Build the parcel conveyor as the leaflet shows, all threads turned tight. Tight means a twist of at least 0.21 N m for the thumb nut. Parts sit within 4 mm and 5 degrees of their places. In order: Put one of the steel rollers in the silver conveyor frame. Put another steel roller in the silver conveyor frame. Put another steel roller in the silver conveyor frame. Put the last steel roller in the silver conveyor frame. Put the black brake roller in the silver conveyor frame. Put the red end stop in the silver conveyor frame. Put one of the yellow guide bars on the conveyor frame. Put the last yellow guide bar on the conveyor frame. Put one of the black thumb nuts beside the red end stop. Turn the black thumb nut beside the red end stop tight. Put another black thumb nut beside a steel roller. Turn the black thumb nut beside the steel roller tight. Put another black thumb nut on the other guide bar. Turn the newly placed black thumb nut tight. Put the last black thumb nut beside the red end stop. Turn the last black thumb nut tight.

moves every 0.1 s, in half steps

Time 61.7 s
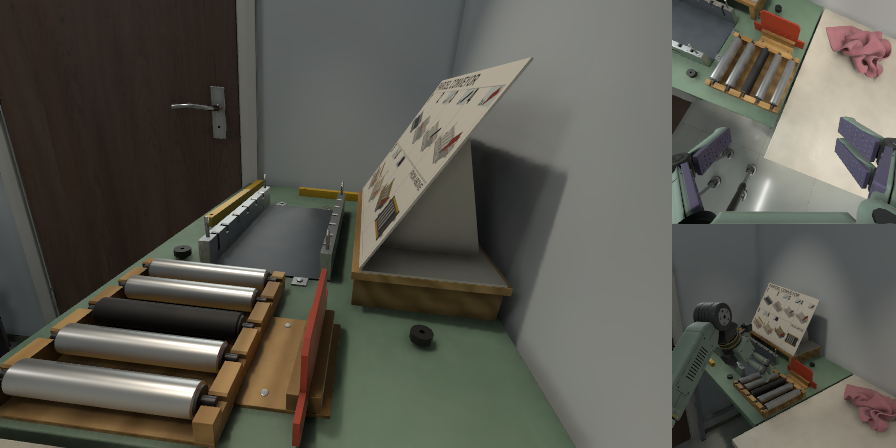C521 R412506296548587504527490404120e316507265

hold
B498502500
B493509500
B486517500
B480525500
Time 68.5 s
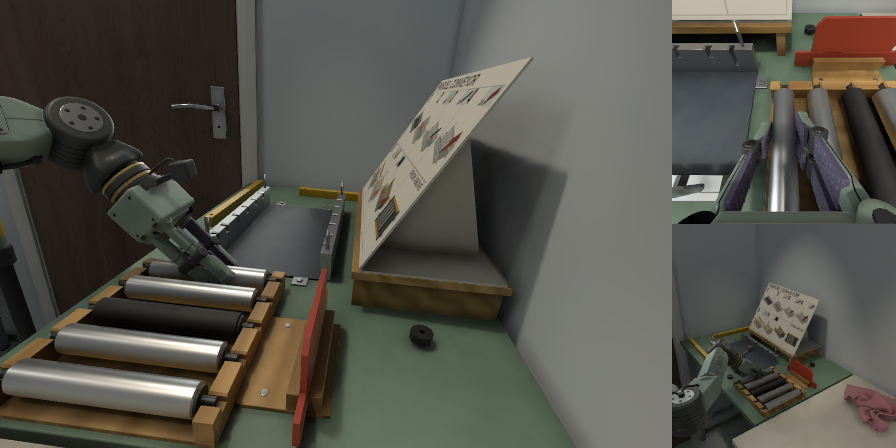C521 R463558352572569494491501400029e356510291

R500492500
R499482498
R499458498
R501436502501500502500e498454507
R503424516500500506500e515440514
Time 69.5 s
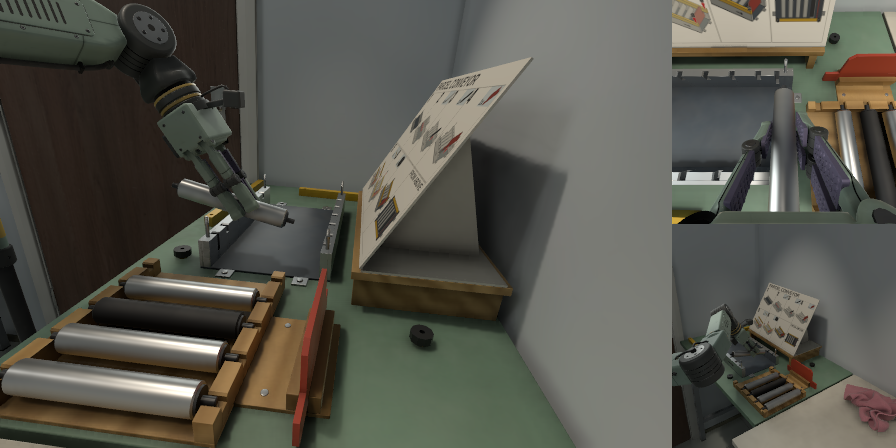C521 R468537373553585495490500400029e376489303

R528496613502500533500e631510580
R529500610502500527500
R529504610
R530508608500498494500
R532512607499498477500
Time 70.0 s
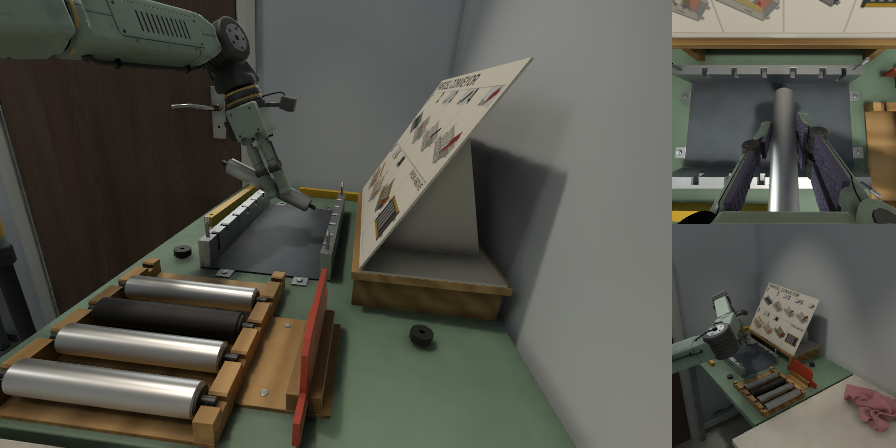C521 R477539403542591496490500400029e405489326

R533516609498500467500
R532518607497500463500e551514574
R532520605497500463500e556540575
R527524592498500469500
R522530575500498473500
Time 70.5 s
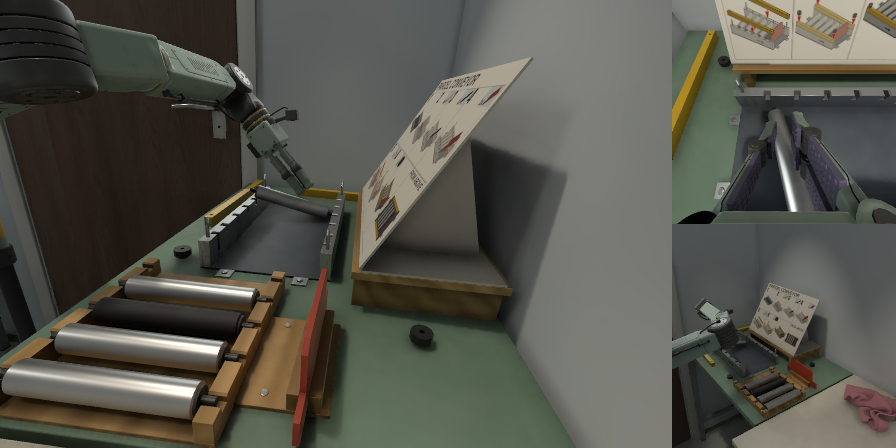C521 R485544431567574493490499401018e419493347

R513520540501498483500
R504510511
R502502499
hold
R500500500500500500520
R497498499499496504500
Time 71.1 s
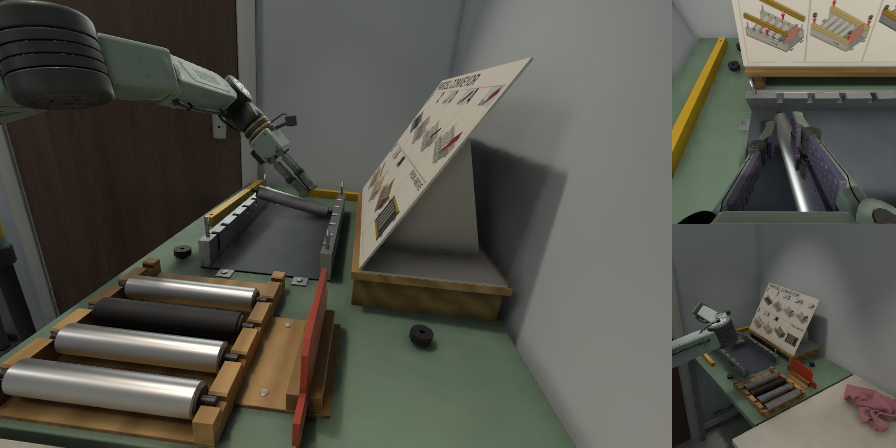C521 R486546434570571493490500400019e421495351

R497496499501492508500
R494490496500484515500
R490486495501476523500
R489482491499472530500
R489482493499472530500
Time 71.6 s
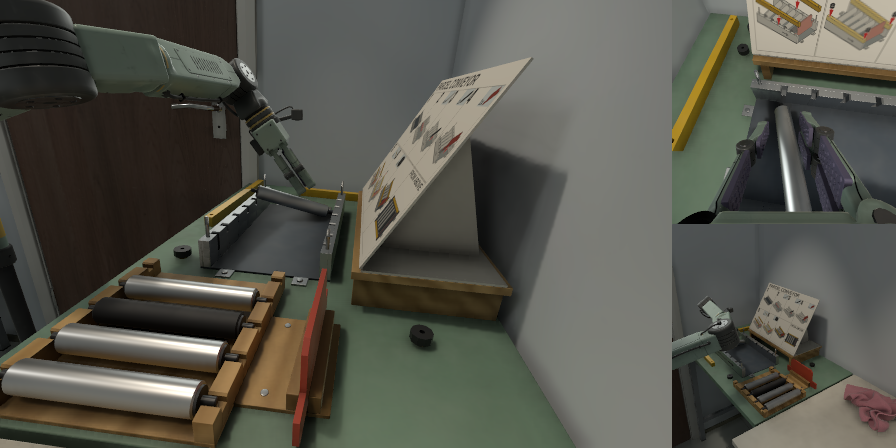C521 R484543433557582504507500400038e419495346

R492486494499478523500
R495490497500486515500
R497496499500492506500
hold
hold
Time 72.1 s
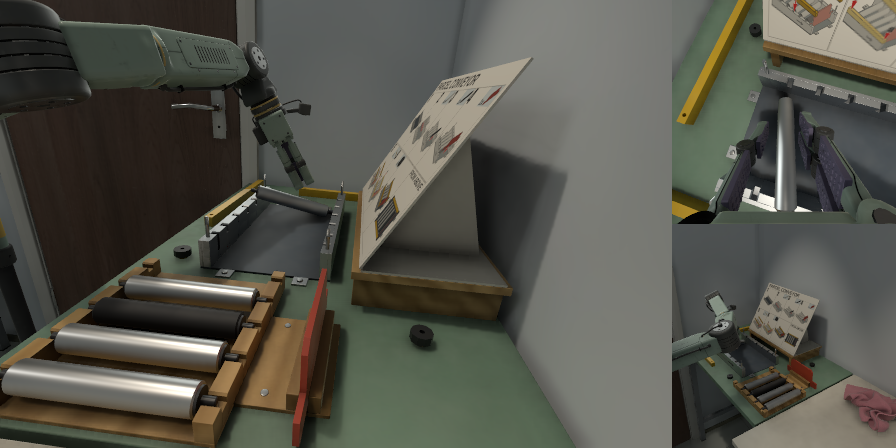C521 R483541432546588510520501402038e418495344

hold
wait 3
R493508498498500501500
R486518494
R481532493498502501500
R481542493
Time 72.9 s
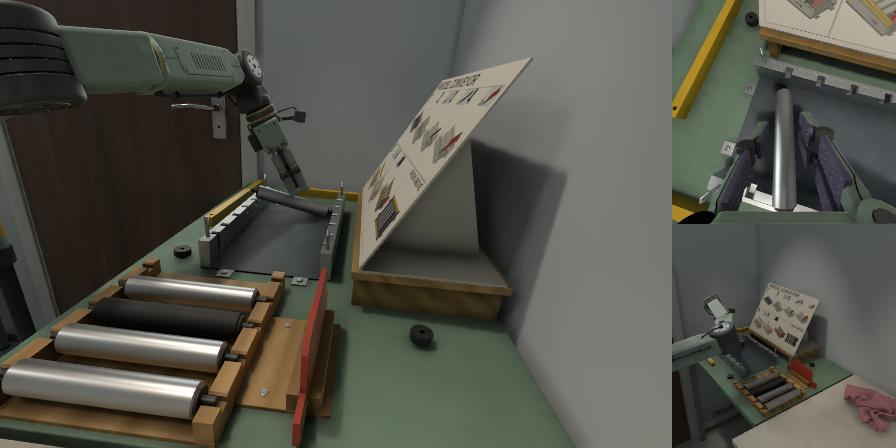C521 R480545431546588509519500402038e418496343

R488546495
R497542497
R498526501
R500514500
hold
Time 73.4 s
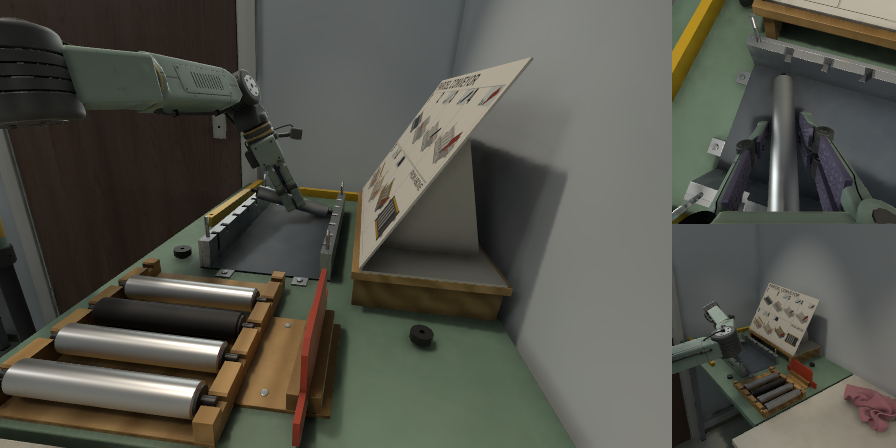C521 R479554431546588509519500402038e418500341

R500502500
R501500502500500500480
hold
R500500500
hold
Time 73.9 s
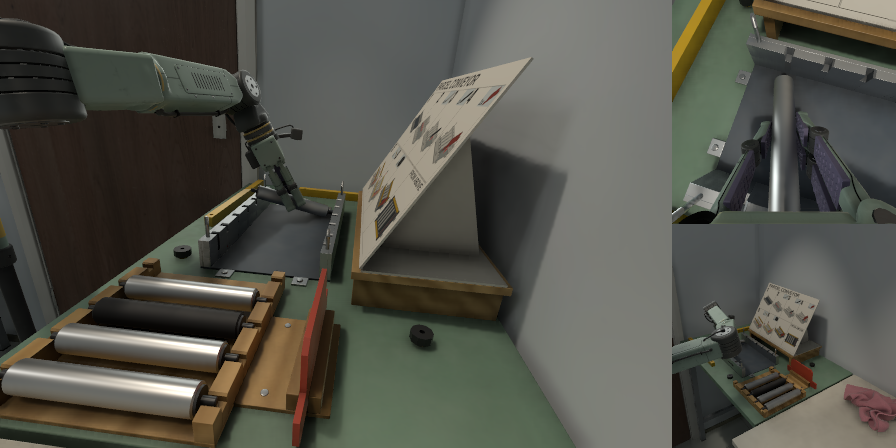C521 R479554431546588509519500402030e418500341

hold
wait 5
R498500501
hold
hold
hold
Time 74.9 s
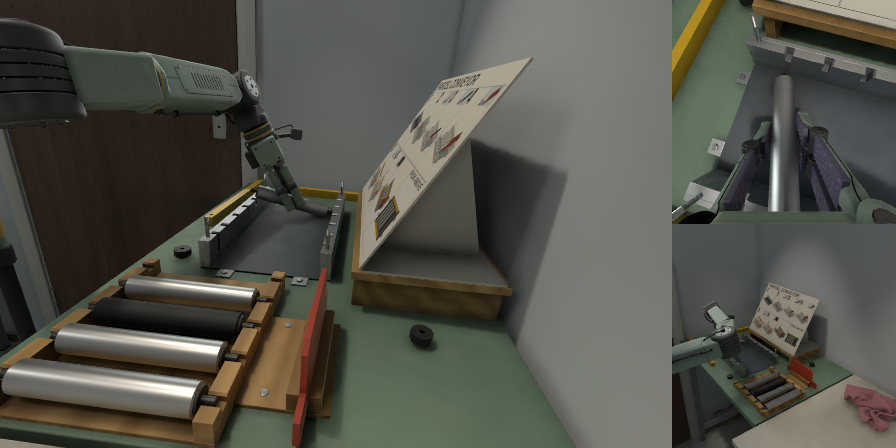C521 R479554431546588509519500402029e418500341

R500494500
R500484500
R500462500
R501446502499502498500
R502448506501508491500
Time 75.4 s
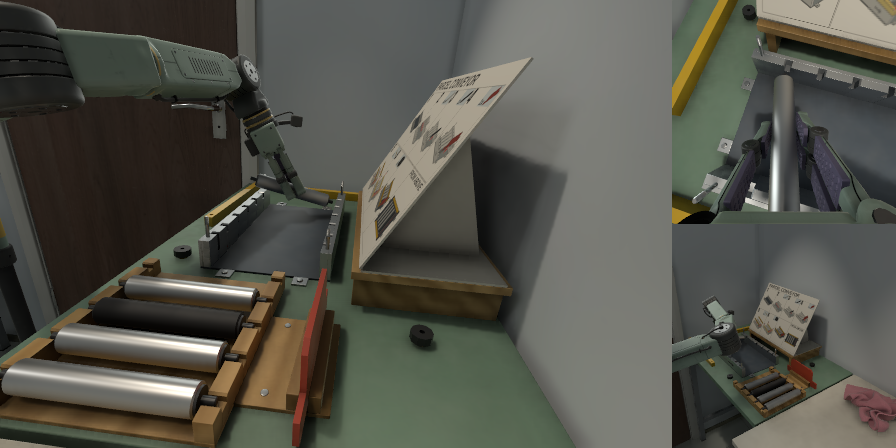C521 R479546431547588508517500402029e418497342

R504460511501514485500
R505490515501520479500
R507514517502524474500
R507526517502526472500
R506524517501522477500
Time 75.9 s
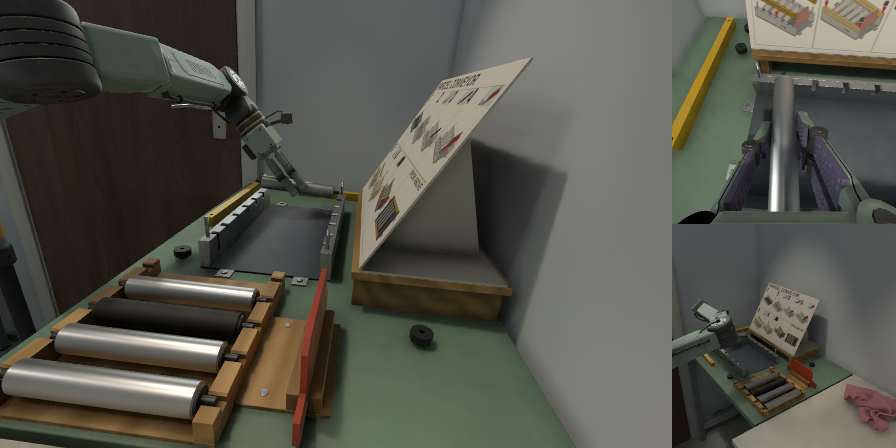C521 R481546435565576498497500400029e419493348

R502518514501516483500
R502510508500510487500
R501504502
hold
hold
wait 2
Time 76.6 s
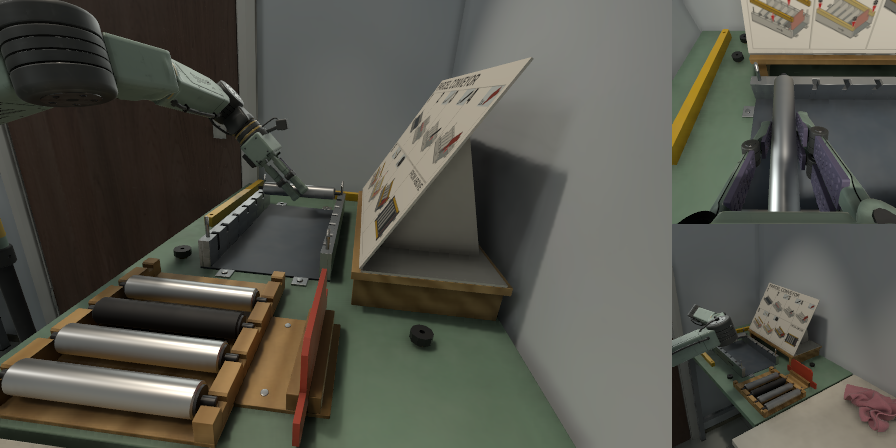C521 R481549437570571494491500400029e421494353

hold
R500498500
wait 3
R499502498500502500500
R499506498
R499508498
R500508500
R500508500
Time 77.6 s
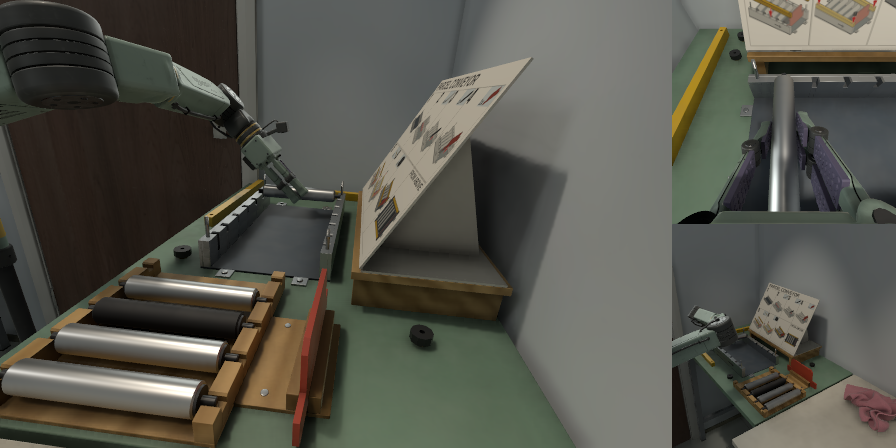C521 R481550436570571493490500401029e421495353

R500510500
R500510500
R500508500
R498506501
R498506501
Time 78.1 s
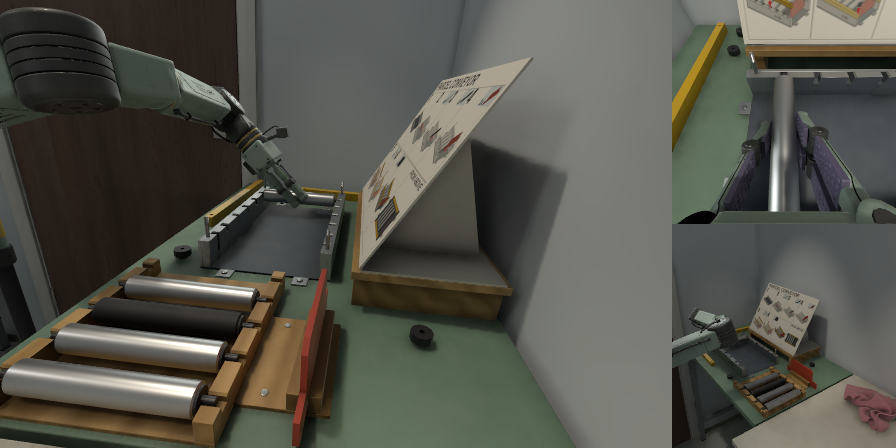C521 R481553436570571493490500400029e422496353

R500508500
R500508500
R499504498
hold
hold
hold
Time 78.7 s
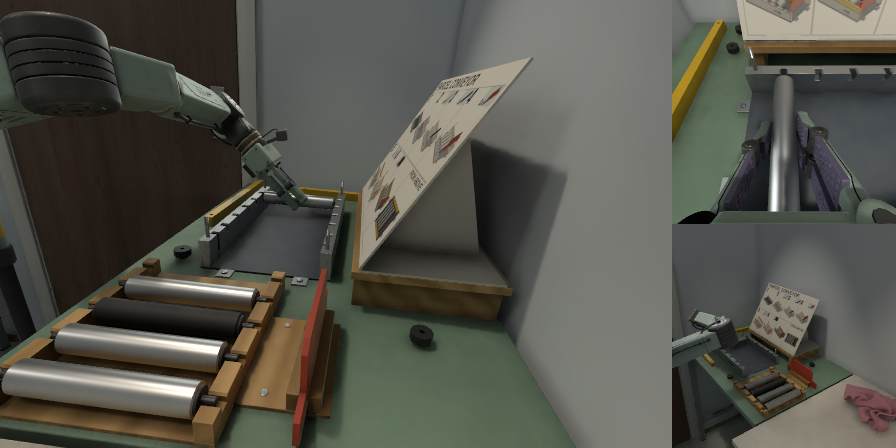C521 R481555436570571493490500400029e422497353

R500502500500500500510
hold
hold
hold
hold
hold
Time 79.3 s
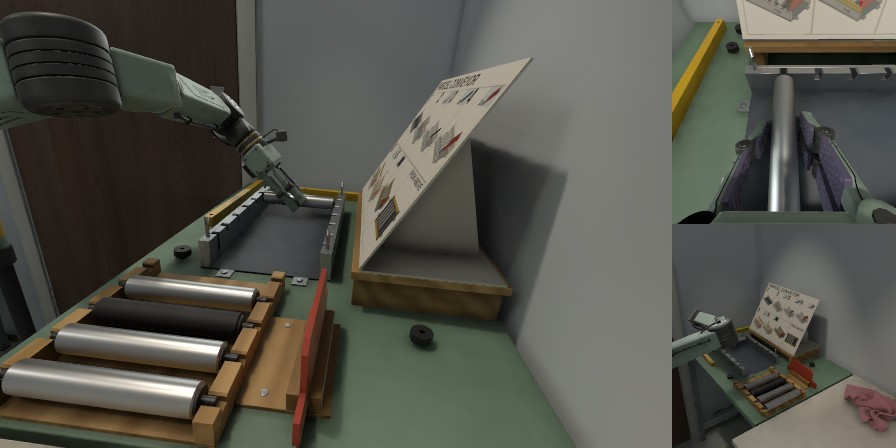C521 R481555436570571493490500400039e422497353

R500492500
R500482500
R501460496
R498444488
R492442469
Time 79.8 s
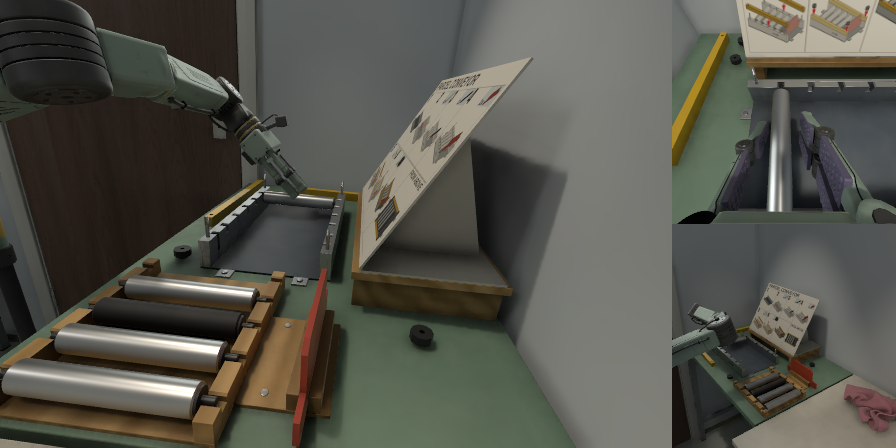C521 R481545435570571493490500400039e420493351

R487452445
R482474418499500498500
R478494398
R477504388499500498500
R476506386501500497500
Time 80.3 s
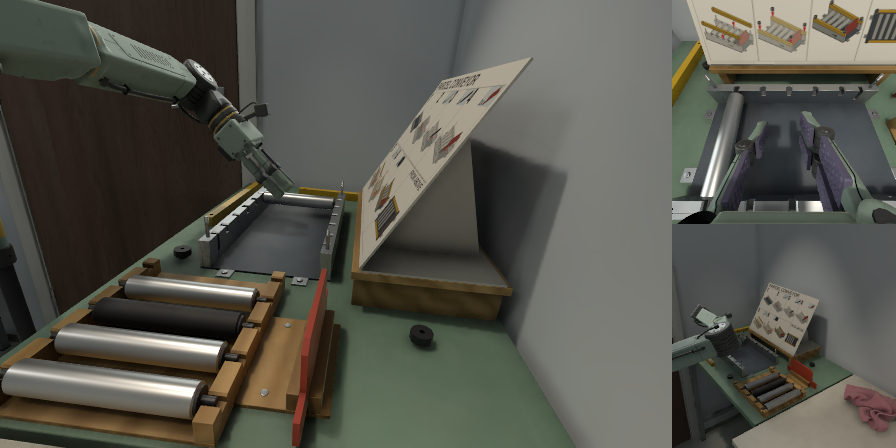C521 R475541409572569493490500400039e408490330

R475506384
R474506387499502498500e412504411
R474506387e404506417
R474506387499500498500e395512422
R475506384499500498500
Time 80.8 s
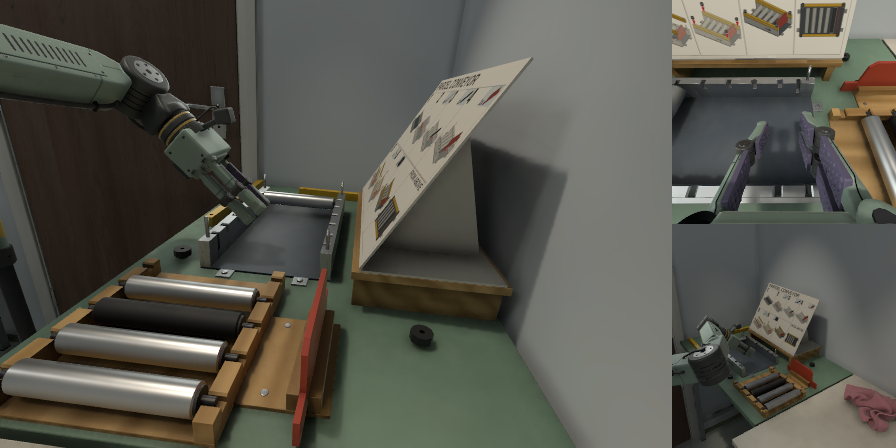C521 R467543378573568493490501400039e383492305

R475506384
R474506387499500498500
R474506387e380522459
R477504396499500498500e390516472
R478504404e402518481
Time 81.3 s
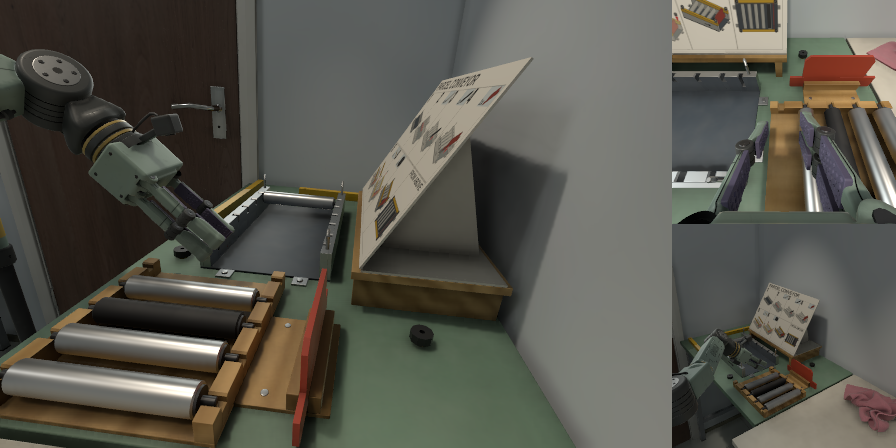C521 R461544348574566493491500400039e351498292

R484504432e432512490
R491502459e461506496
R496500482e485502499
R500500494e496500499
Re500498500
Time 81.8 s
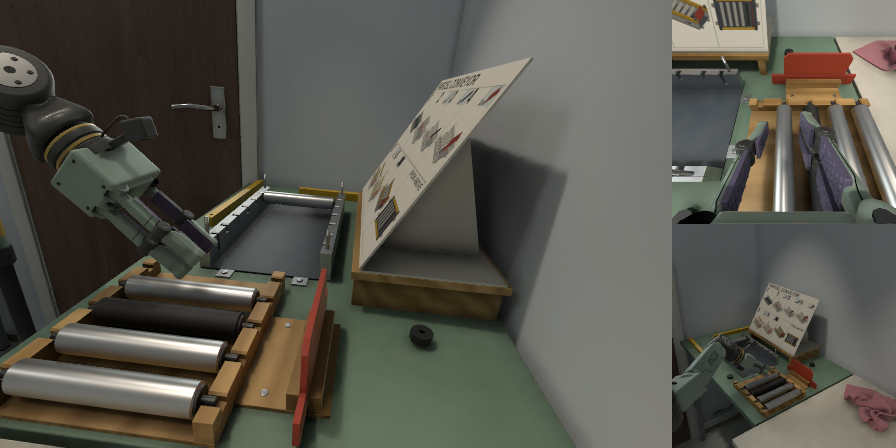C521 R459544340574566493491500400039e340501291

hold
hold
R502518499
R504538499501500497500
R504556501
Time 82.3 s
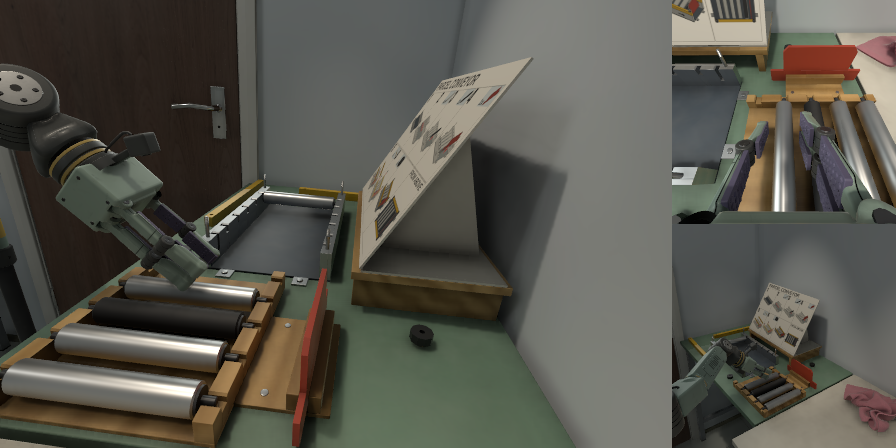C521 R459548340575566493490500400039e341503290

R502560499
R500546500e506526498
R500526500
R498510501
hold
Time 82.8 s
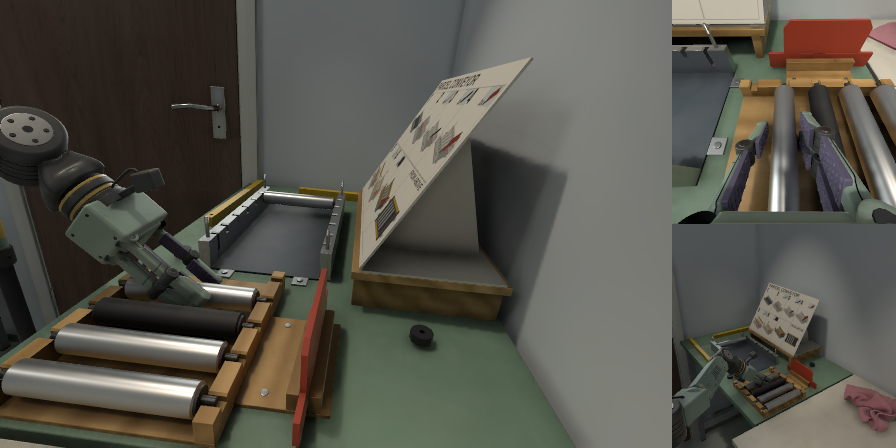C521 R459558340575566493491501400039e342510290

R500500500
R500500500500500500479
hold
hold
hold
hold
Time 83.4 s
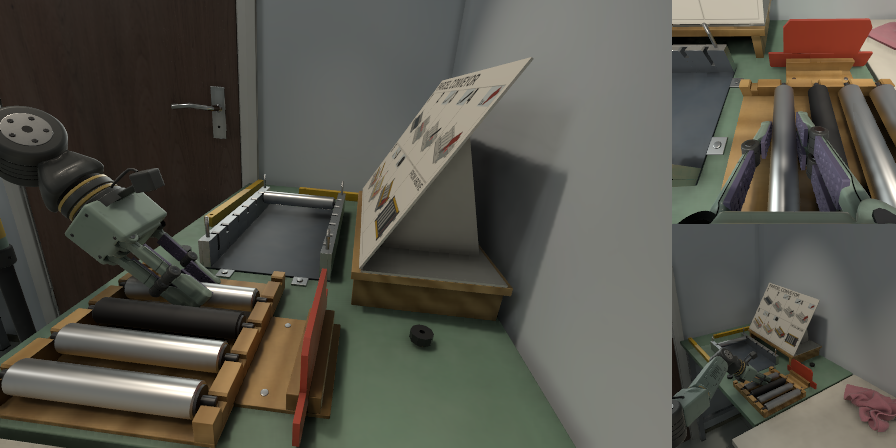C521 R459558340575566493491501400030e342510290

hold
hold
hold
hold
hold
R500492500
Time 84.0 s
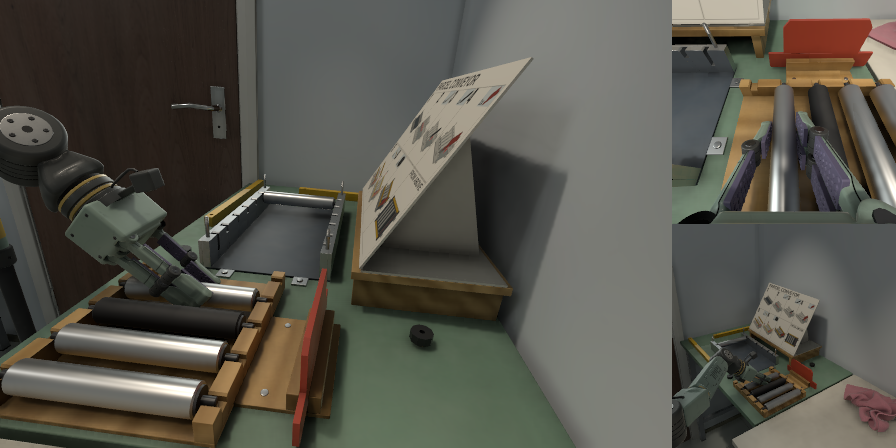C521 R459558340575566493491501400029e342510290

R500480500
R501456504501500502500
R504438511500500506500
R509436535500500513500
R516444562500500521500e578426525
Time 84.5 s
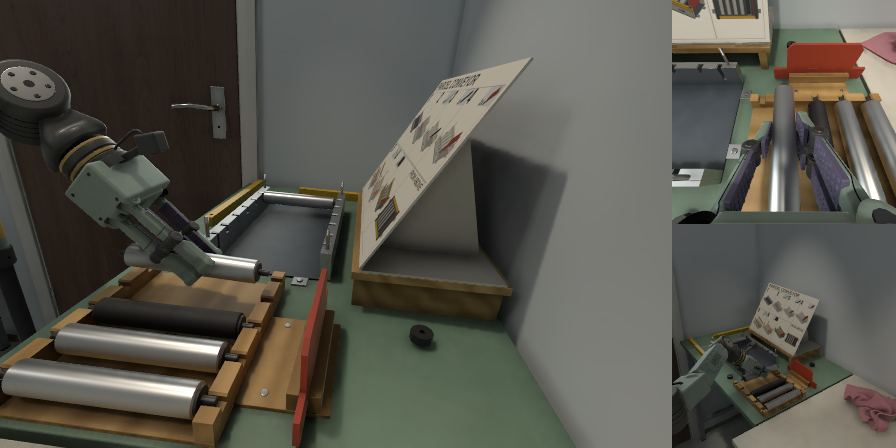C521 R460547344572569494490501400029e346500291

R522462589503500530500e612424542
R528478607503500537500e637456548
R532486618504500539500e651486559
R530490619503500537500e641486572
R529494617501498523500e615482576
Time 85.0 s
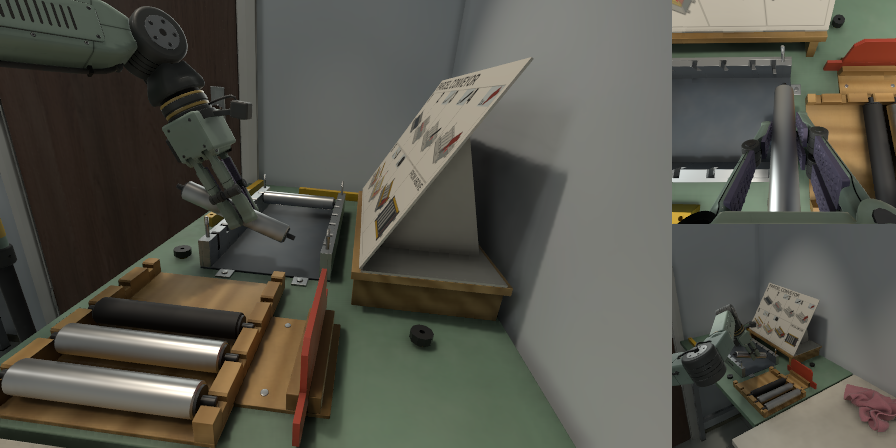C521 R468541372545589496490501401029e382489306

R531496616500498506500e604512569
R533504615500500485500e587522562
R534510613498500469500
R534512617497500459500
R534512613497500459500
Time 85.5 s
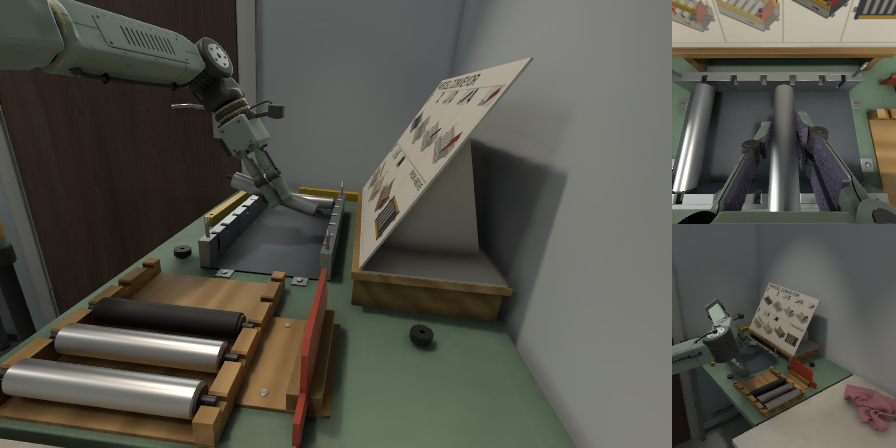C521 R477542404558582494490500401029e405490325

R530518600498500463500
R525522584498498469500
R515522554500498479500
R506516525500500487500
R502508508
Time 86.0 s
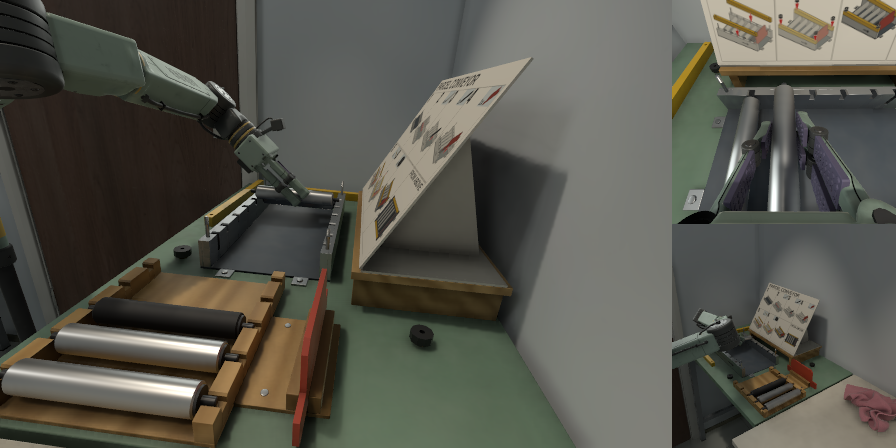C521 R483548422575566493490501401029e415492341

R501502502
hold
hold
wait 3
R499500498
R497506499499498503500
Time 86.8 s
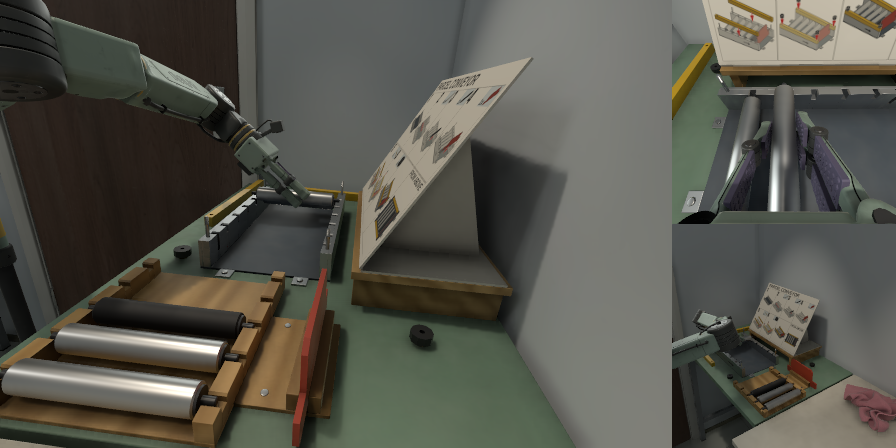C521 R483548423575565493490501400029e416492341

R498510501
R500510500
R500508500
R500510500
R498510501
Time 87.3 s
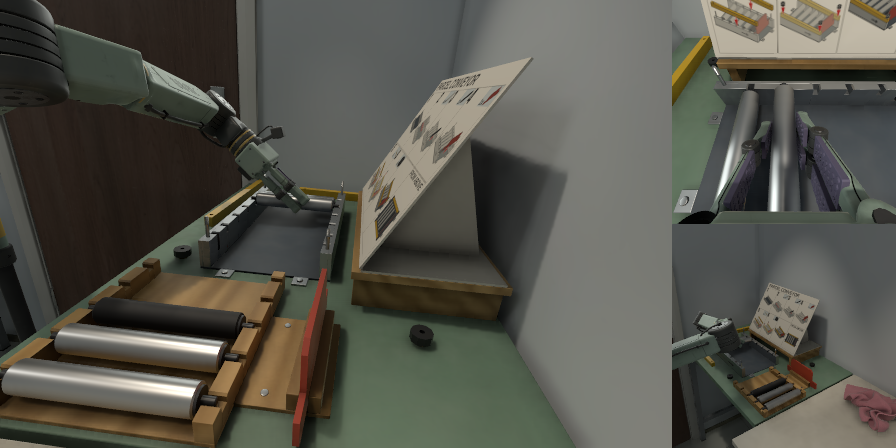C521 R483551423575566493491500400029e416494341

R498510501
R500510500
R500510500
R500506500
hold
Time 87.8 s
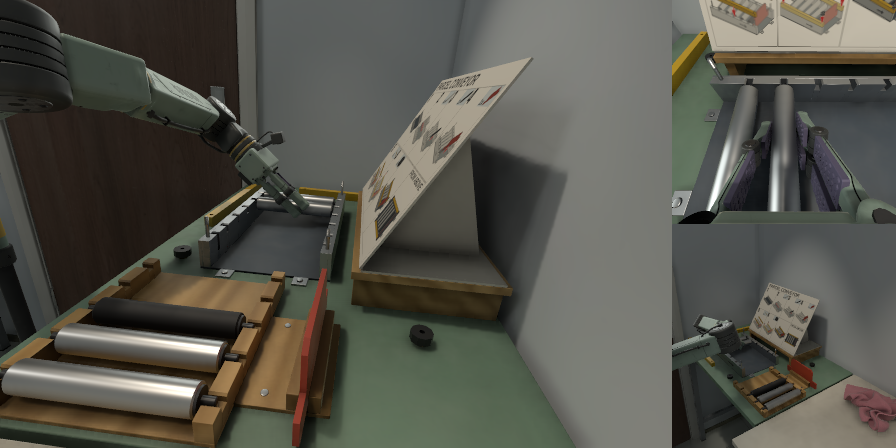C521 R483554423575566493491500400029e417495341

hold
R500500500500500500510
hold
hold
hold
hold
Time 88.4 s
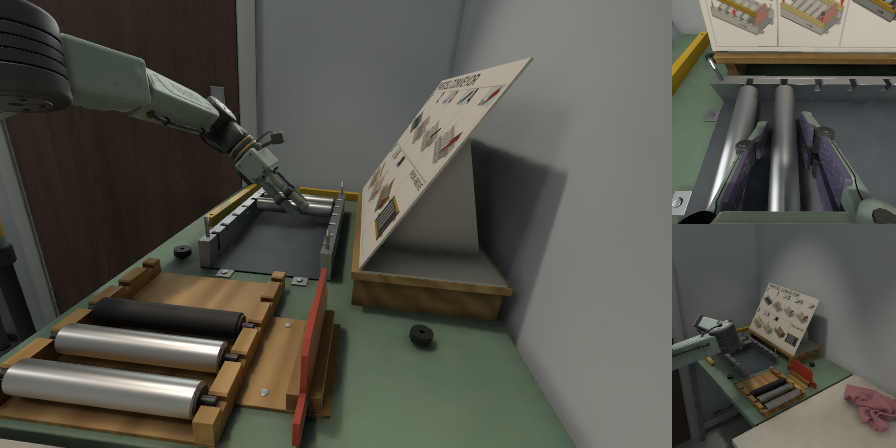C521 R483554423575566493491500400039e417495341

hold
R500494500
R499484498
R497466490
R495452478
R490454455
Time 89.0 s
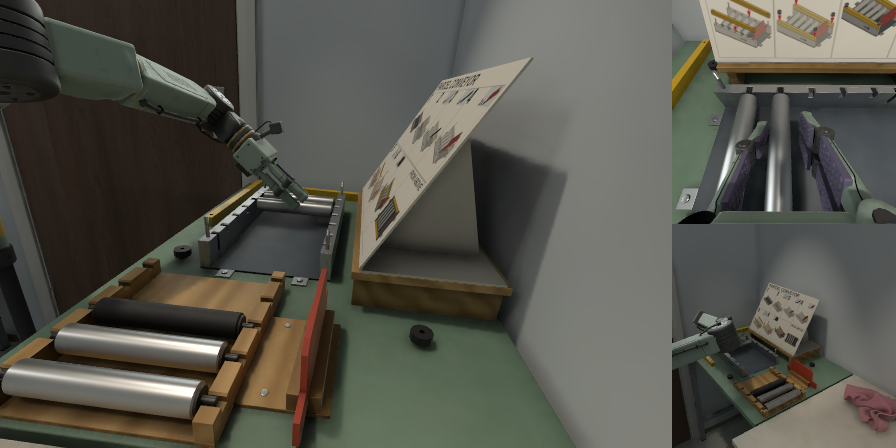C521 R482547420575566493491500400039e414492338

R484466430e457500432
R479482408e445522408
R476492392e430522401
R474496387
R474498387
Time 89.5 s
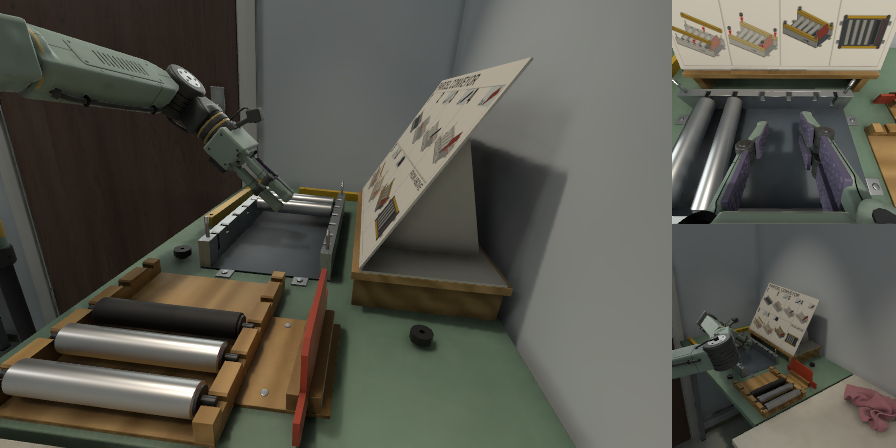C521 R476542395575566493491500400039e397494316

R474500387
R473500385e392510425
R473498385e386510434
R474498387502502499500e385514444
R474500387e385516455
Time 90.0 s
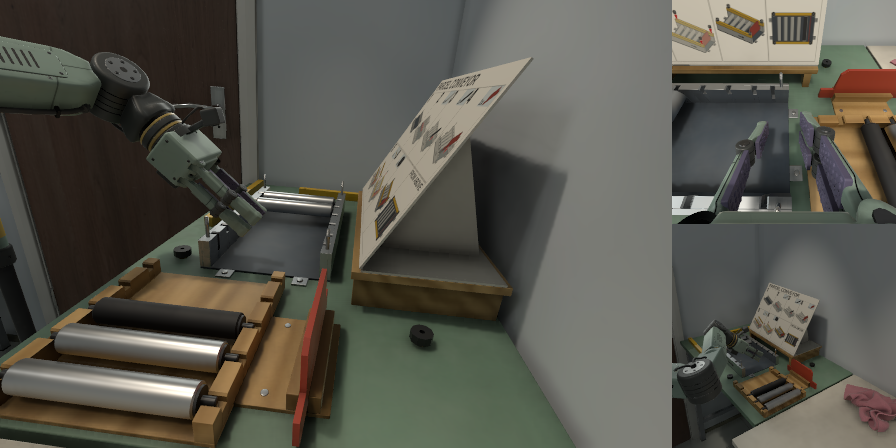C521 R469542364575566493491501400039e368498297

R472498387500500500500
R473496385
R474498387
R473500385e399512493
R473500389e407510498
